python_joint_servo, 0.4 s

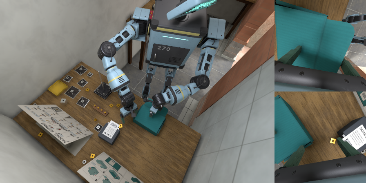R joints 105 32 -122 80 92 -46 2, 575 -210 142, 24 12 -96, 72 -69 9, 100. L joints 76 -2 -78 61 68 -92 -52, 471 -36 122, -11 2 -99, -92 39 11, 110. Torso joints 503. Base. Camera 917 -154 1116, -50 -3 -86, -16 98 6
right.servo_j([1.828, 0.559, -2.134, 1.404, 1.611, -0.801, 0.039])
right.gripper.move(0.100)
left.servo_j([1.335, -0.027, -1.370, 1.069, 1.183, -1.614, -0.908])
left.gripper.move(0.110)
torso.move(0.503)
base.move(0.000, 0.000, 0.000)

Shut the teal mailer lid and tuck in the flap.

right.servo_j([1.777, 0.565, -2.085, 1.333, 1.683, -0.780, -0.088])
left.servo_j([1.337, 0.003, -1.378, 1.140, 1.197, -1.628, -0.869])
